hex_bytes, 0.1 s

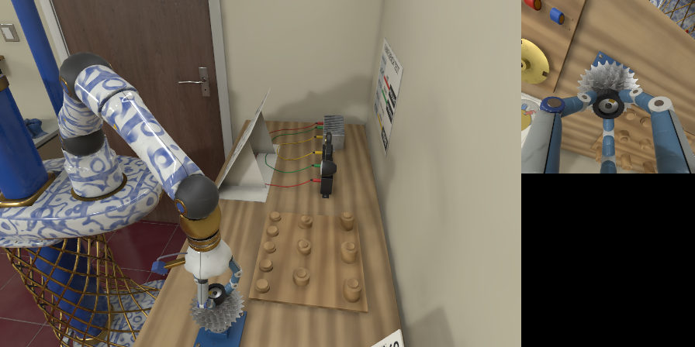R -117 592 454, 1 100 0, 18 0 98, 37, tips 0 -26 145, 24 12 146, -23 14 146. Base. Camera 1553, -2 55 84, 100 3 0

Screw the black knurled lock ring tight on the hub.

8017F97F78027FDAAFD73800800800800800800800800800800800800
